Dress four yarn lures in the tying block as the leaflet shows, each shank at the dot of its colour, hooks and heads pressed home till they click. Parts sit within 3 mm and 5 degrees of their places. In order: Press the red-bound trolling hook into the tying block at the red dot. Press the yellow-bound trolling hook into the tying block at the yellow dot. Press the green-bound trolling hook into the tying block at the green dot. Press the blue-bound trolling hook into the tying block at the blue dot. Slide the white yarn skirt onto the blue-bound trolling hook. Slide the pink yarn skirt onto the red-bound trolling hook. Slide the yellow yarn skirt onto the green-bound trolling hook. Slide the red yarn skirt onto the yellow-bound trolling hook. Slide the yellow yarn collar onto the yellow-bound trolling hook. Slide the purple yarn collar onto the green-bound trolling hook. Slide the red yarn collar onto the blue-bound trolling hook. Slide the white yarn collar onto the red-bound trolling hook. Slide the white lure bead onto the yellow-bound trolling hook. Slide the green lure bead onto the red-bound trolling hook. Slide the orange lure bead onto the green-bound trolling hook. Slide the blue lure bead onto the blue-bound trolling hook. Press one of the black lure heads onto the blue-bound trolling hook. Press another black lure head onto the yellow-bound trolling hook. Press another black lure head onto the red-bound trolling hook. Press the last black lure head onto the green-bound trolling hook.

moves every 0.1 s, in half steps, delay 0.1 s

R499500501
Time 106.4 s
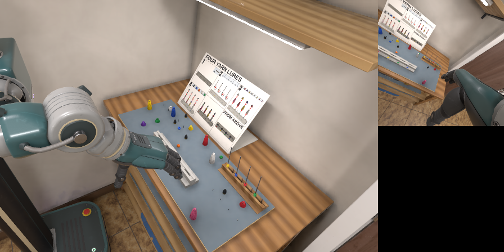C541 R491605327499600501590500544096t515488623i521606624m504606625r487607622l472604602e398554275

R500494503
R500480503e501484499
R498462504e501466499
R497452503e499456499
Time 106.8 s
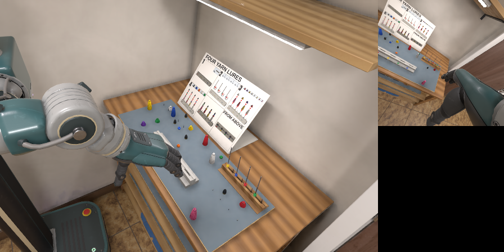C541 R491602327499600501590500545096t515488623i521606624m504606625r487607622l472604602e398553275

R497450503e500458500
R499452501e501460499
R500464500e501460499
R501482501e503474497
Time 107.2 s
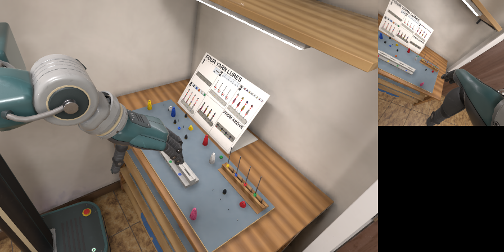C541 R491592327499600501590500545096t515488623i521606624m504606625r487607622l472604602e397544276

hold
hold
hold
hold
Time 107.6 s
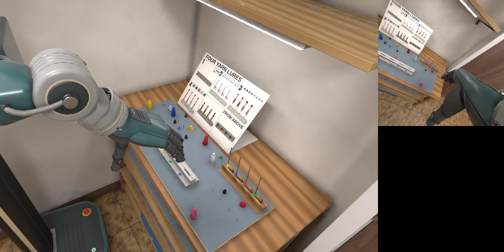C541 R491591327499600501590500545096t515488623i521606624m504606625r487607622l472604602e398540275

hold
R497498503i499500500m500496500
Ri497500500m500476497r500484501l500495502
Ri496500500m501450480r500456492l502471507
Ri495500500m502446456r502438465l506442491
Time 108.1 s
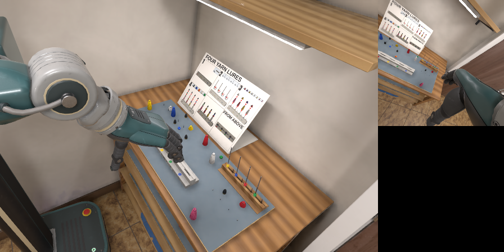C541 R491591327499600501590500544095t515488623i519606624m504590624r487596623l472600604e398540275

Rm502467457r503453448l507442463
Rm501488474l505468455
Rr501497481l501493468
Rm500499495l500500490
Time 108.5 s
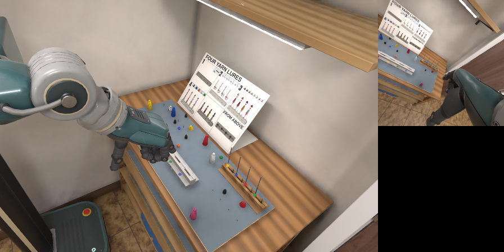C541 R491591327499600501590500544072t515488623i515605624m506544579r490539572l479538568e398540275

Rr500501495l500501495
Rt500503501i500492502r500501496
R500500503t500508502i500486502
R501500504t500511501i500484497
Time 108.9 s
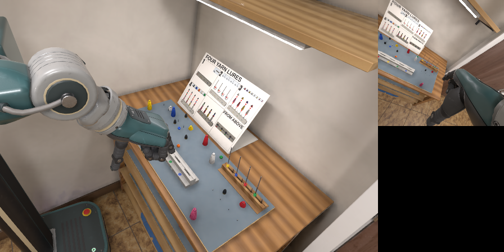C541 R491591327499600501590500545068t515489623i515601625m506544574r490540566l478539560e398540275

Rt500512500i500488493
Rt500509498i500490486
Rt500509493i501489486
Rt500512486i501490490
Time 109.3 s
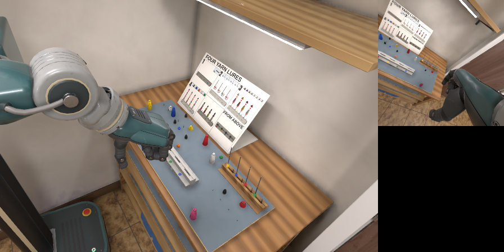C541 R491591328499600501590500545044t515504624i515581615m506544574r490540566l478539560e398540275

Rt500511485i501490496
Rt501510489i501494499
Rt501510495i501496500
R498500504t500504499i500498499
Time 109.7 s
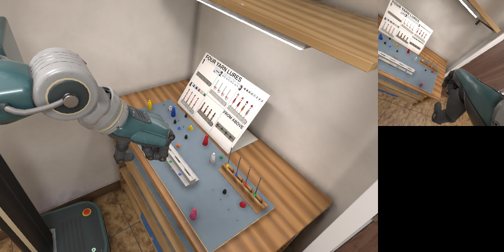C541 R491591328499600501590500545024t516518608i517570608m506544574r490540566l478539560e398540275

Rt500505498i501491497m500500498r500500498l501500498
Rt500501499i500499500m500499500r499500500l501500500
Rt501502500m500500501r500500501
Rm500500501r500500501l500500501
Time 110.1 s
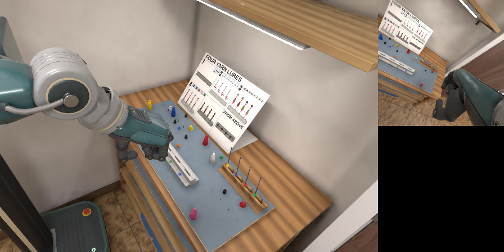C541 R491591328499600501590500545017t516523606i517566607m506543574r490540565l479539559e398540275

Rt501501500
R504500502t500501500i500501500
R514504501501502499500e515514492
R526508499503502497500e525524489
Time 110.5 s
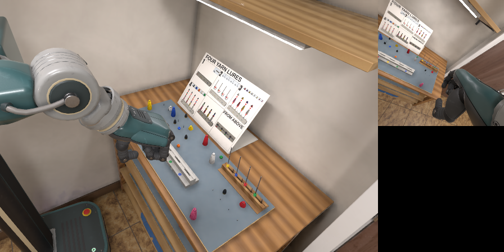C541 R492591328500600501590500544017t517525607i517569608m506544574r490540566l479539560e398540275

R536514495503502497500e535532485
R547518493503504497500e543538483
R558524496504506496500e555546483
R567532500504506496500e563554484
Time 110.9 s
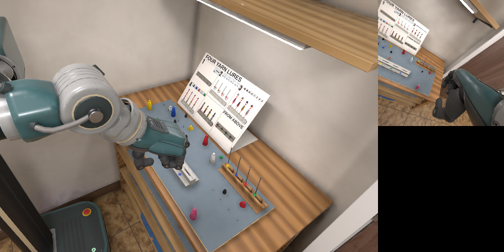C541 R501595326501600504591497542017t517525607i517569608m506544574r490540566l479539560e405546273

R572540503504506496500e570560488
R577546509504506496500e580564496
R584552516503506497500e585568502
R586558525502508496500e590572511
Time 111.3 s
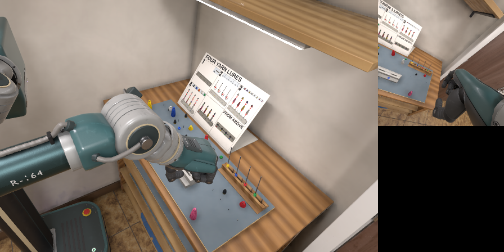C541 R517604327503600507592494538017t517525607i517569608m506544574r490540566l479539560e420558270

R587566535502508496500e590572519
R587568546499506496500
R583570554497506497500
R578570564496506496500
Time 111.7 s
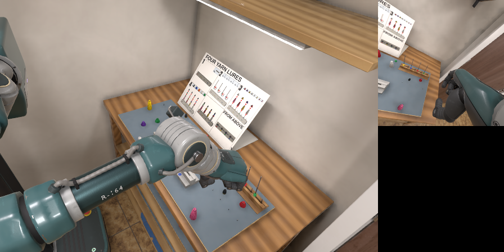C541 R536618335505600508594493534017t517525607i517569608m506544574r490540566l479539560e440573274

R572568572496504496500e585560556
R565562579495504494500e576552561
R559554584493502493500e573544566
R549552585492502494500
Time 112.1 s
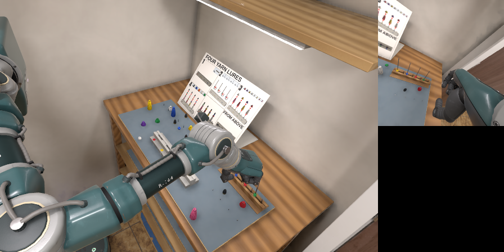C541 R551632350508600504595491531017t517525607i517569608m506544574r490540566l479539560e458587285

R542542583493500493500
R532536578493500493500
R526530571493500493500
R521520562493500493500
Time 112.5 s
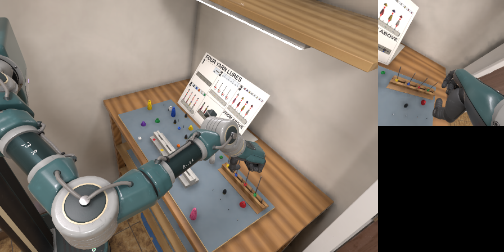C541 R560641367511599499594489532017t517525607i517569608m506544574r490540566l479539560e470595300

R513514550
R508510539497498494500e517506531
R503506524
R501500513
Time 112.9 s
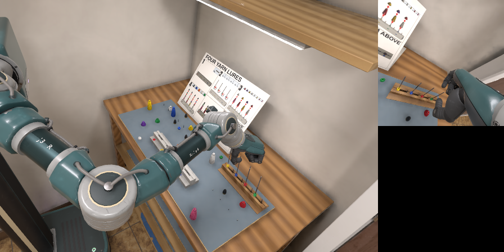C541 R564645377515599496593487533017t517525607i517569608m506544574r490540566l479539560e475599309

hold
hold
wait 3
R494498500
hold
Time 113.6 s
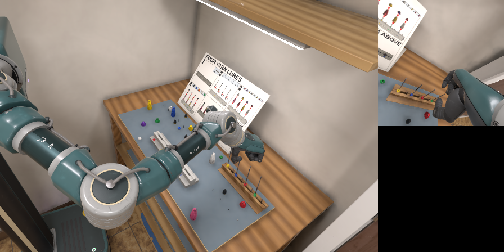C541 R564645378516599496593486533017t517525607i517569608m506544574r490540566l479539560e476599310

R496498498
hold
hold
R507506505
R517516507
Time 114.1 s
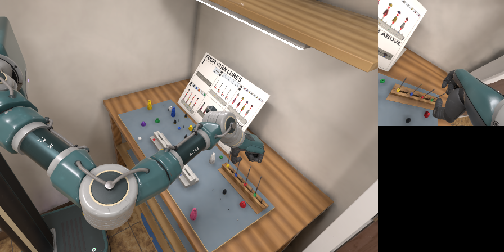C541 R564645377516599496593486533017t517525607i517569608m506544574r490540566l479539560e476599309

R528528507497500500500
R532534509
R526532509
R515524505
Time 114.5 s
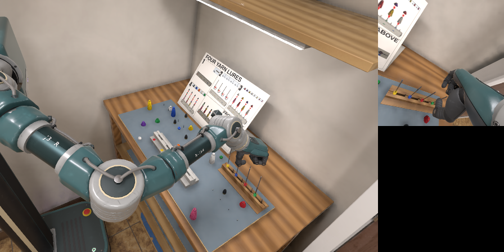C541 R570650379515599495593487533017t517525607i517569608m506544574r490540566l479539560e478601315

R506512500
hold
hold
R496498501
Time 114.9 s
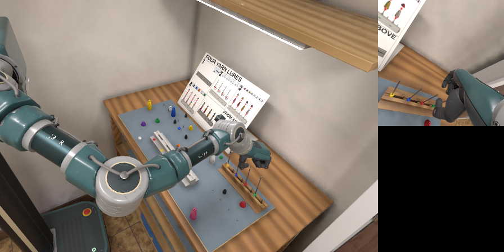C541 R572654379516599495593487533017t517525607i517569608m506544574r490540566l479539560e479602318

R496502501t500503500i500497500
R497514500t500505500i500495500
R499526499
R500530500500498500500i501495500
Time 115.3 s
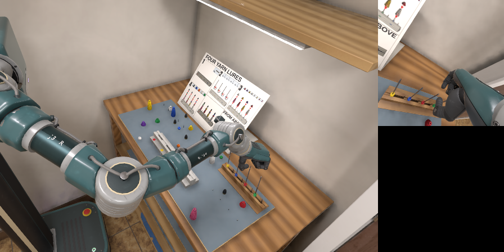C541 R572656379516599495593487533012t517528607i517566608m506543574r490540566l479539560e478603318

R499526501t500502500i500495500
R496520501i500495500
R497514500t500502500i500495500
R497506500t501503500i501495500
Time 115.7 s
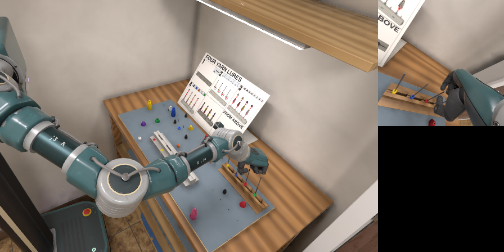C541 R572661379516599496593487534006t517531607i518560608m506543574r490540566l479539560e478605319

Rt501504500i501495500
Rt500504500i500495500
R497498500i501495500
Rt500503499i501496499
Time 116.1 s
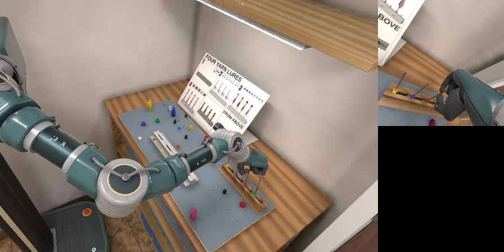C541 R572662379516599496593487534000t518535607i519555608m506543574r490540566l479539560e478606319

Rt500503499
Rt500501500i500499500
Rt500500499i500498499
Rt500502497i500495497m500500497r500500497l500500498
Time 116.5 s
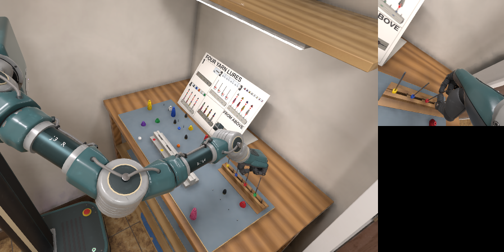C541 R572662379516599496593487534000t518537607i520552608m506543574r490540566l479539560e478606319

Rt501505496i501494496
R496496501t501505497i501495497m500500497r500500497l501500497
R496484501t501506498i501495498m500500497r500500497
R496470501m500500497r500500497l501501498
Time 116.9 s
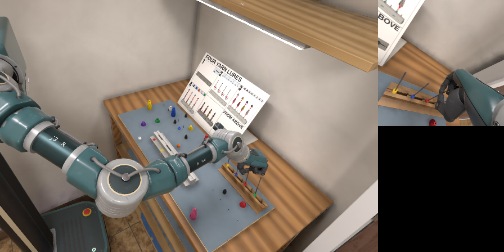C541 R572662379516599496593487534000t518537605i520551607m506544571r490540563l479539557e478606319

R490454504m500500497r500500497l501500498
R478446509i501494497m500500497r500500497l500500498e499478484
R457438515501500501500e496474474
R435436520m500500497r500501497l500500498e491474465
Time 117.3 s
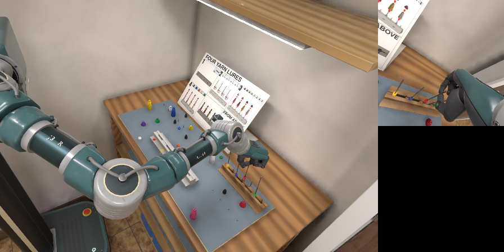C541 R570652380516599496593487534000t518537606i520550608m506544567r490540560l479540554e478603316

R412452528501500501500
R399472534501500501500
R392490538503500503500t501506497m500501498r499501499l500501499
R390498539
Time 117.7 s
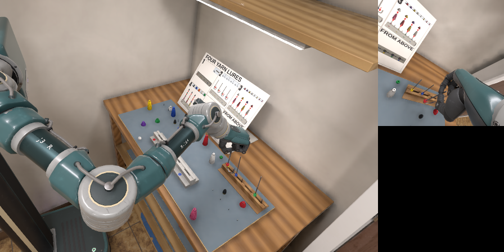C541 R551643386515599497593487534000t518537606i520550608m506544564r490541557l479540553e475599309

R391502541503500503500
R392504548503500503500r500501499l500501499
R396504555503500503500
R400504562503500503500
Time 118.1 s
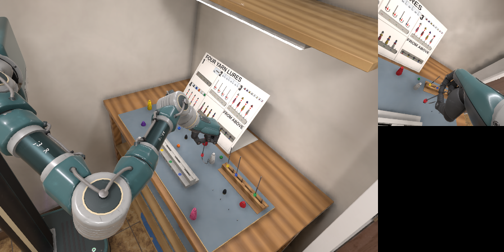C541 R529644395514599499593487533000t518537606i520550608m506545563r490542556l478541551e473601306

R405504568503500503500e516520539
R409504573503500503500e520522552
R415502579503500503500e522528566
R417504582e521532575
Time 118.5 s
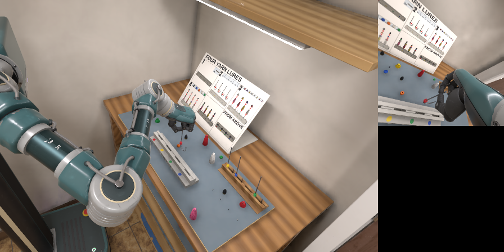C541 R510644409512599502594488533000t518537606i520550608m506545563r490542556l478541551e476605314

R420506582501498501500
R422508578501500501500
R431516567501500501500
R444522555
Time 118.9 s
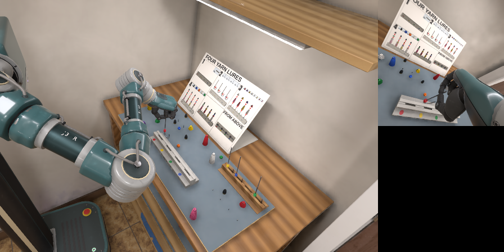C541 R494646426511599503594488533000t518537606i520550608m506545563r490542556l478541551e480613332

R465526536
R480526520
R491516508e500502506
hold
